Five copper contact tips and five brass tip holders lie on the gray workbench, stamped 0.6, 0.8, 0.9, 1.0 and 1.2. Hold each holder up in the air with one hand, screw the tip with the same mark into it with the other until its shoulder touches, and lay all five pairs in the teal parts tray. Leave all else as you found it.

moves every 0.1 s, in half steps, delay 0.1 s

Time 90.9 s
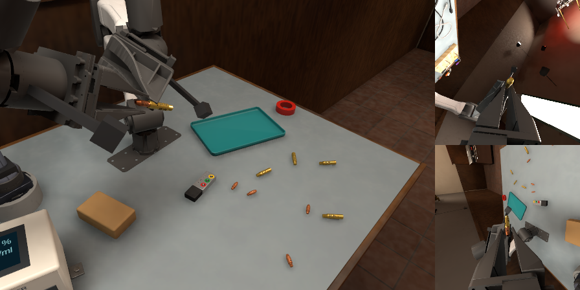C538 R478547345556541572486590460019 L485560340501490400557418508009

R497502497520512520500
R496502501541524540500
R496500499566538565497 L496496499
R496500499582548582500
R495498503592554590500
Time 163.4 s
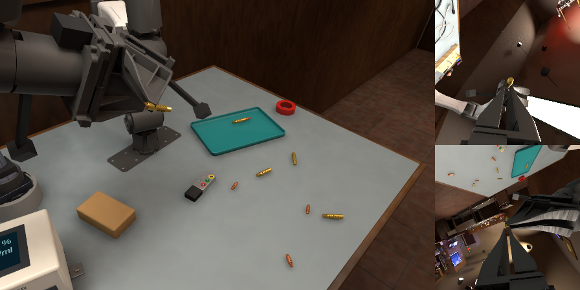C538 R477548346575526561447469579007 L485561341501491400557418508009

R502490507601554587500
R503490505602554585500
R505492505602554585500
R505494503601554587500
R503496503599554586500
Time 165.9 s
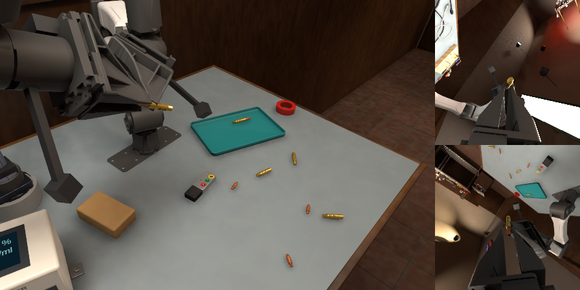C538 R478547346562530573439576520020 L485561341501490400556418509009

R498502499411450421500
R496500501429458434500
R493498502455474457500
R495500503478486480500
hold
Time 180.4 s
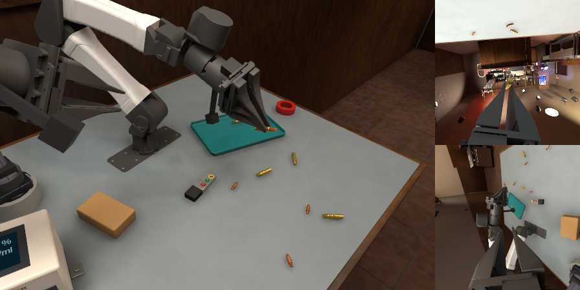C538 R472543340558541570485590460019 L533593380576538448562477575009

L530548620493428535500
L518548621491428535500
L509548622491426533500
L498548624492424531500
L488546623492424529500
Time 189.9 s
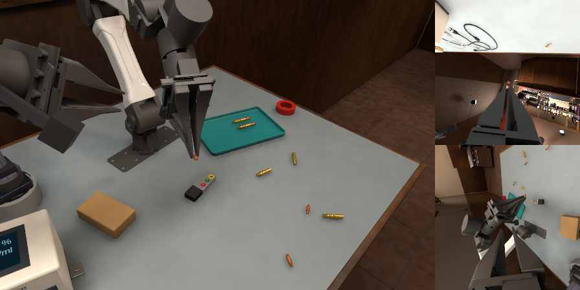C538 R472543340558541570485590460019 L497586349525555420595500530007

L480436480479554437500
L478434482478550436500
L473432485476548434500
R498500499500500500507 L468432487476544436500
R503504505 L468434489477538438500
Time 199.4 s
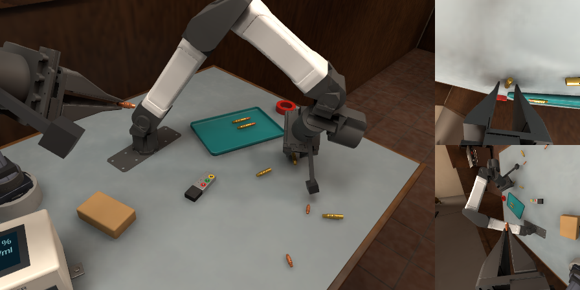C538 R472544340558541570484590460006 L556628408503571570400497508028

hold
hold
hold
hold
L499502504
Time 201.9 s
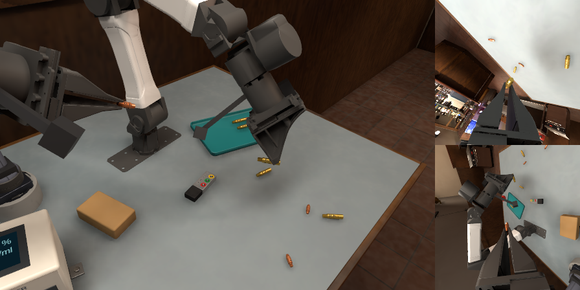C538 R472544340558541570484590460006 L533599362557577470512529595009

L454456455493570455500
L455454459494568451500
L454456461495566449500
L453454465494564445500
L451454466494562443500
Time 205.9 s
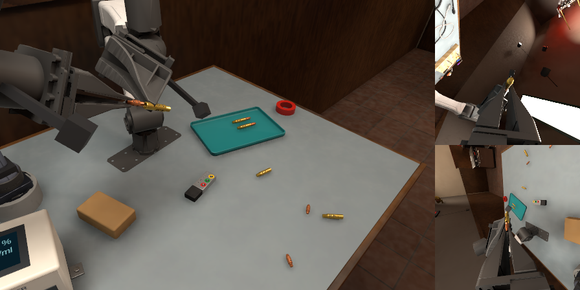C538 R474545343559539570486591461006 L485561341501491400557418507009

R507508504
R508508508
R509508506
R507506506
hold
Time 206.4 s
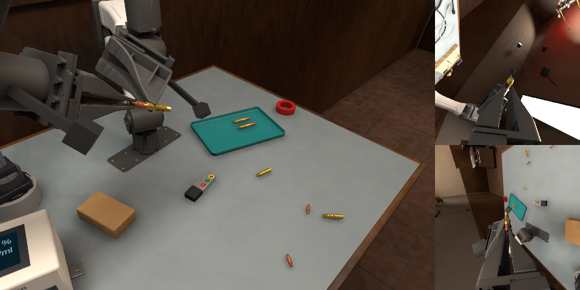C538 R474546344559539571487591461005 L485561341501492400557418507009

hold
hold
hold
hold
R507506506510506511500
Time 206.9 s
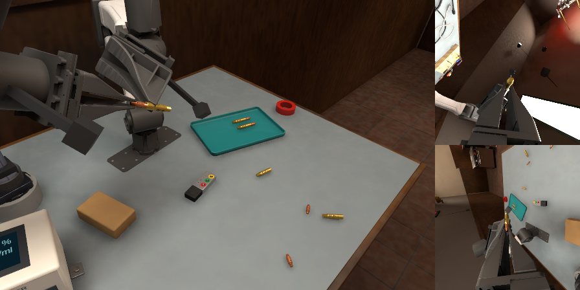C538 R474546344559539571487591461005 L485561341501492400557418507009

R506506508523512523500
R508504508550526544500
R506504508574538565500
R506502510589546579500
R506500510593550585500
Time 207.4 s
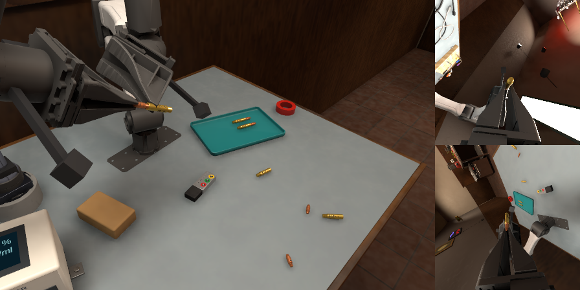C538 R475546344561533572457590496005 L485562341502492400557418508009

R506500510595550585500
R506500510597548586500
R505500512597548586500
R505498512597548586500
R505498512598548584500
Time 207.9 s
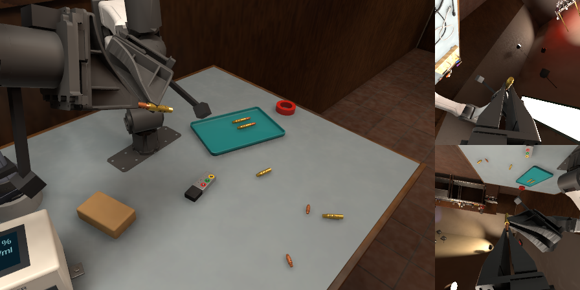C538 R476546344571525566429526566005 L485562341502492400557418508009

R505498512598548584500
R504498509598548584500
R504498509598548582500
R504496507598548582500
R504498507598548582500
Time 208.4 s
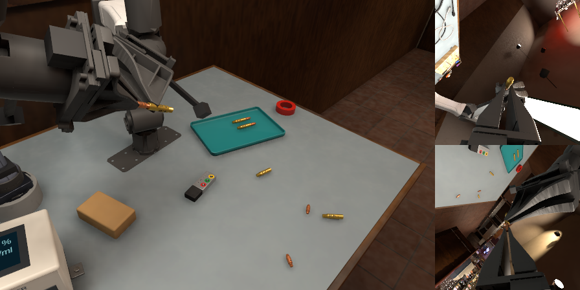C538 R476546344579528555472437572005 L485561341502492400557418508009

R503498505598548584500
R503500505600548584500
R501500504598548582500
R501502502595548579500
R499502502576538564500
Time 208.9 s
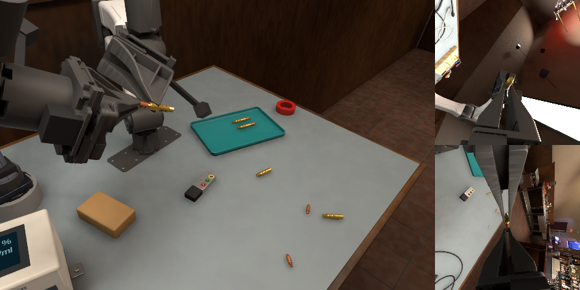C538 R476546343577540549541409508005 L486561341503492400557418508009

R499502502552526545500
R499502502528514526500
R502502501513508512500
hold
hold
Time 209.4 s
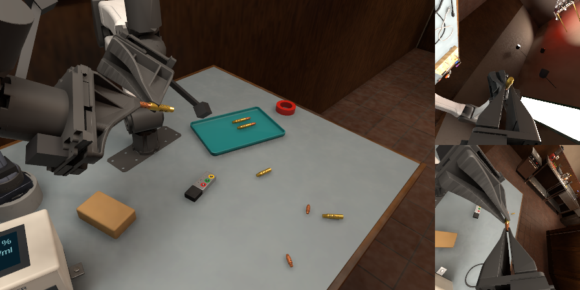C538 R476546343574545550562426474005 L486561341503492400557418508009

hold
hold
hold
R503502503480488480514
R505500503455476459500
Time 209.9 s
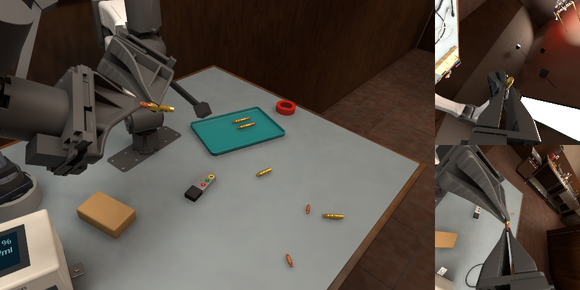C538 R476546343574545550562426474008 L486561341503492400557418508009

R506500508430460438500
R507498506413454423500
R506496508405448415500
R505494503401448412500
R505494505400446409500
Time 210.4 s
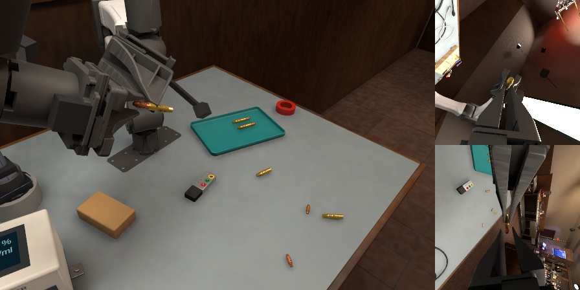C538 R477546344579535551516409537019 L485561341502492400557418508009

R502496507400444409500
R502496507402444410500
R503498505402444410500
R501498504402446410500
R501498504400446409500
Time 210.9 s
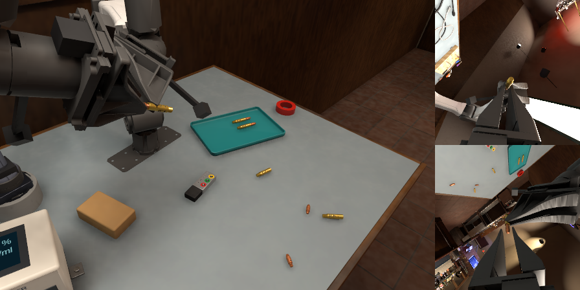C538 R477546345575525561445471578019 L485561341502492400557418508009

R498498506400444409500
R497498503400444409500
R496500501401446412500
R496502501402444410500
R496504501401444412500
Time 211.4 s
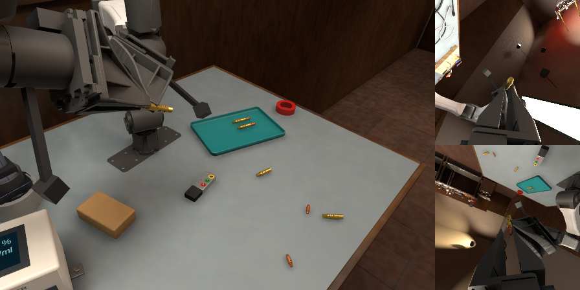C538 R478546345565528571433564536019 L485561341502492400557418508009

R496504499403446414500
R496504499411452421500
R496502501428458436500
R495502505453472459500
hold
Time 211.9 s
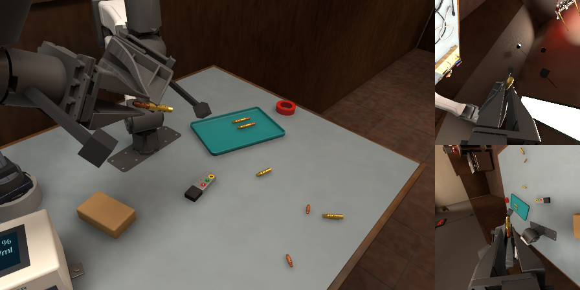C538 R478547345559539571481592465019 L485561341502492400557418508009

R498502499491496494500
R499502498
hold
hold
hold
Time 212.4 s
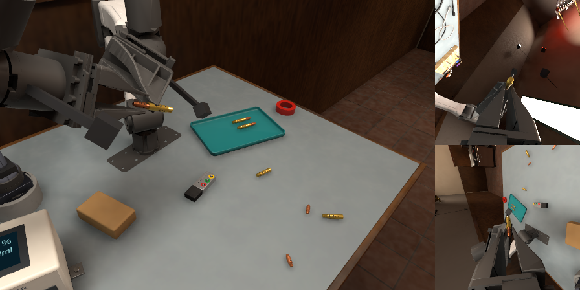C538 R478547345558540571488590459019 L485561341502492400557418508009

R497504497520512520488
R495506497543524540500
R497504497571538560500
R496504499585546576497
R496502499597552586500
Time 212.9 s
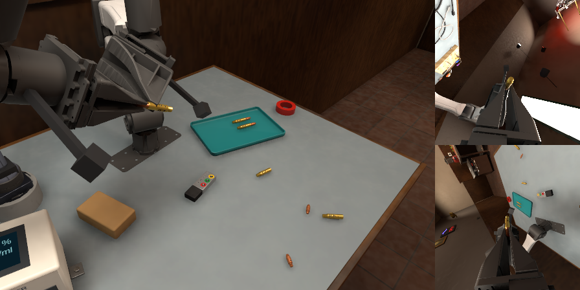C538 R477547345560534572461591489007 L485561341502492400557418508009

R493502502599552588500
R495500505601552589500
R497498505601550589500
R498498506601550589500
R498496506603550589500
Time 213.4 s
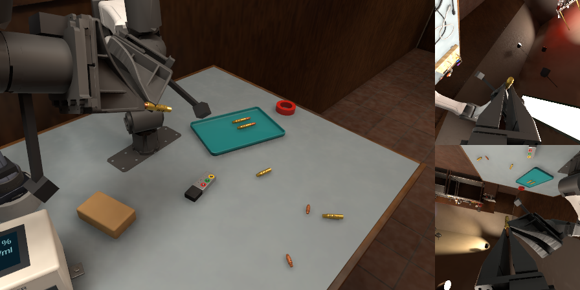C538 R477548345570524568429531563007 L485561341501492400557418508009

R500496506603552589500
R500496506601552587500
R501496504601552587500
R501494504601552587500
R503494503602552585500
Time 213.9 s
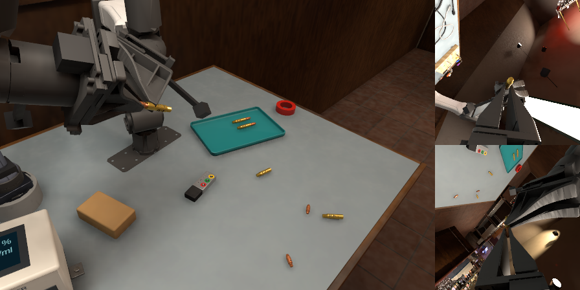C538 R477548345579526555471437572007 L485561341501492400557418508009

R503496503603552587500
R506496502604552585500
R506498502602552585500
R504498501590546575500
R505500497571536560500
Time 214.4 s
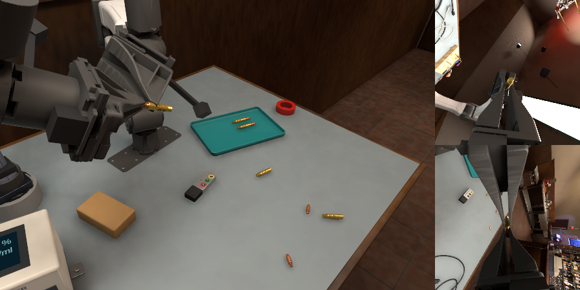C538 R477547346578540548543410505007 L485561341502492400557418508009

R503500497525514521500
R499498502480490480512
R500500500442470447500
R498500499416456426500
R498500499404450417500
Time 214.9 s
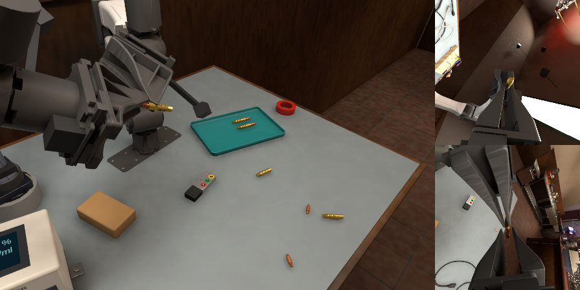C538 R477547346578539548541409506019 L485561341502492400557418508009

R498498499401448412500
R498494499402448410500
R498492501400446409500
R498492501400446409500
R496492501400446409500
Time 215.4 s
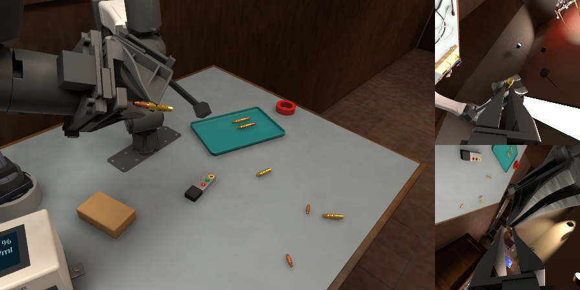C538 R477548346579526555470437572019 L485561341502492400557418508009

R496490501402446410500
R498492501402446410500
R498494499399446411500
R498498499399446411500
R496502499399446413500
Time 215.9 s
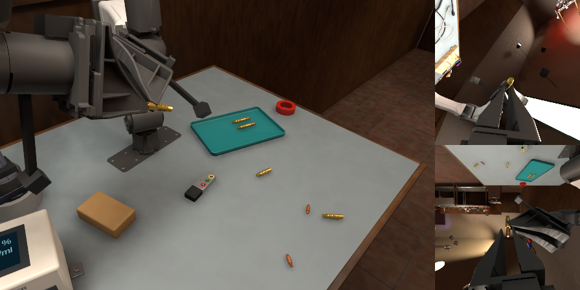C538 R477547345570523568429531563019 L485561341502492400557418508009

R498500499399446413500
R499500498399446411500
R496500499401448414500
R494498500411452423500
R495498503426460437500
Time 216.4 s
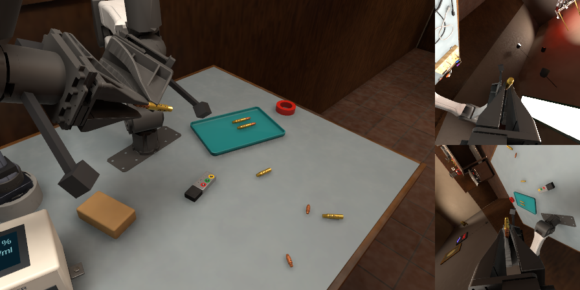C538 R477548345561535571462592488019 L485561341502492400557418508009

R495500503453474459500
R496500501477486479500
hold
R496502501496498499500
hold
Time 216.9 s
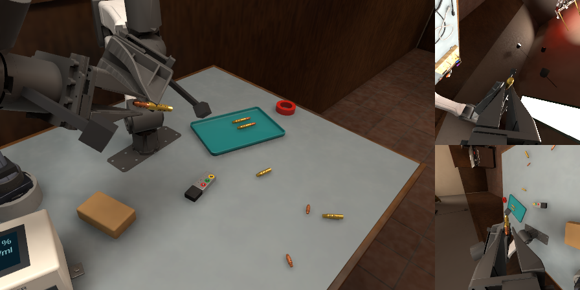C538 R477547345559540570488590459019 L485561341502492400557418508009

hold
hold
R498498499522512520488
R498498501543524540500
R500496500569538562500
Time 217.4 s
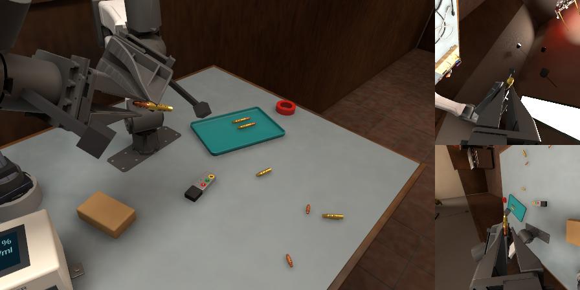C538 R477547345559539571481592465008 L485562341502492400557418507009

R500498500585546576497
R499498504595552585500
R498496506600554591500
R500496506602554591500
R500496506602552591500
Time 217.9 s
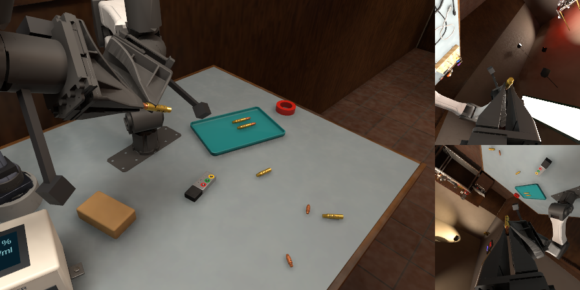C538 R477547345565529570432564537007 L485561341501492400557418507009

R502494507601552589500
R502494507601552589500
R502494507601552587500
R502494507601552587500
R503492505601552587500
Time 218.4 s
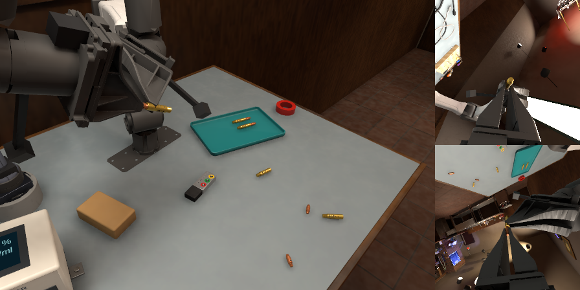C538 R477547345575526561446470579007 L485561341501492400557418507009

R503492505601552587500
R503494503601552587500
R505496503601552587500
R505498503601552587500
R505500503599552586500
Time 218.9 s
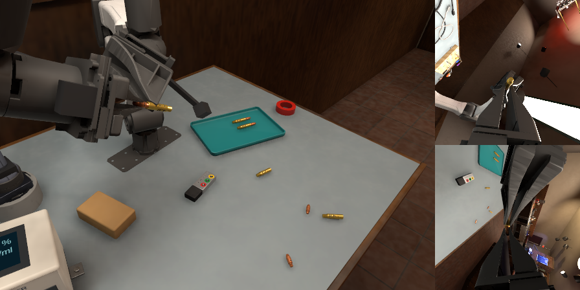C538 R477547345578535551517408536007 L485561341502492400556418508009

R504500501589548577500
R504502499570538562500
R505500497527514522500
R504500499480490480513
R501498504442468445500
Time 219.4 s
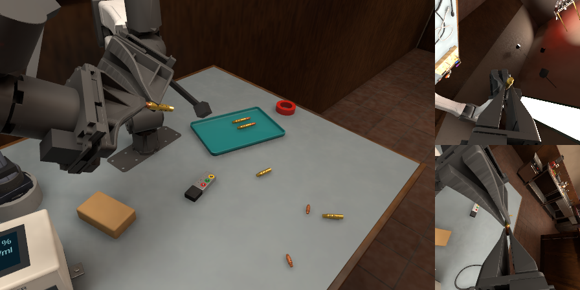C538 R478547345575543551557420484007 L486561341503492400556418508009

R501498502419454425500
R501496504407448415500
R501496504402446410500
R501496502402446408500
R501496504402444410500
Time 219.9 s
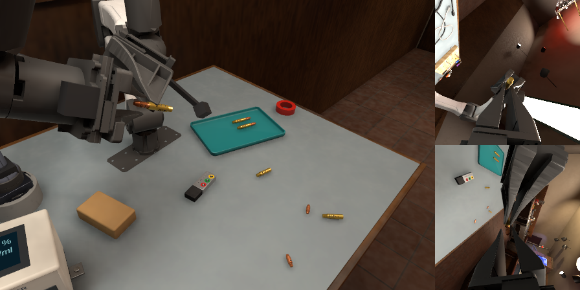C538 R477547345578532554500414551020 L485561341502492400556418508009

R501496504402444410500
R499494504402444408500
R499496502402446408500
R500496500404446409500
R498494501402444408500
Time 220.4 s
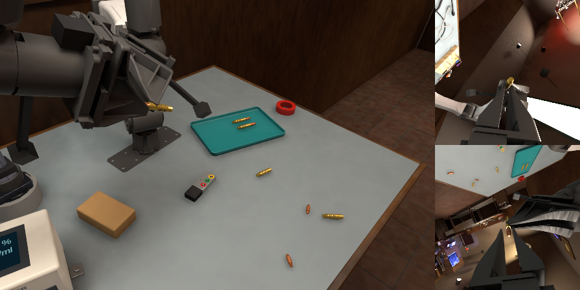C538 R477547345572525564436490576020 L485561341502492400556418508009

R498496501402444408500
R496500501402446410500
R496502499402446410500
R496502499402444410500
R496502499404446410500
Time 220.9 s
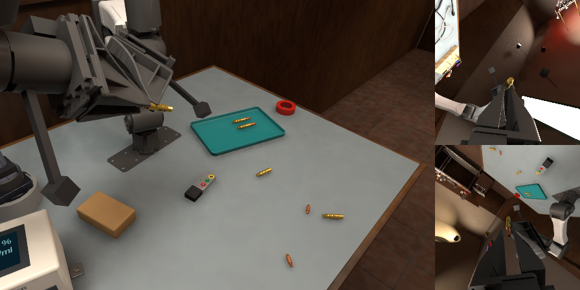C538 R478547345563530572439577521020 L485561341502492400556418508009

R494502500412450419500
R494502500427458433500
R495500503453472459500
R495500503
hold
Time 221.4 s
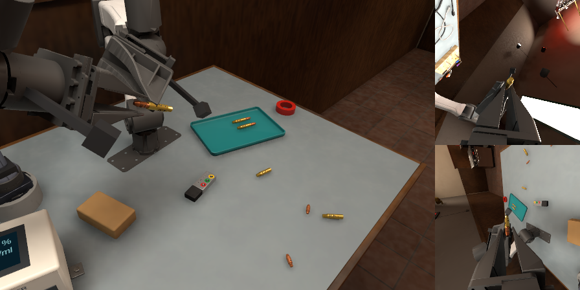C538 R477547345558540571486591461020 L485561341502492400556418508009

hold
R498500499520512518487
R498500501543524540500
R498500499570538562500
R498500499585546578497
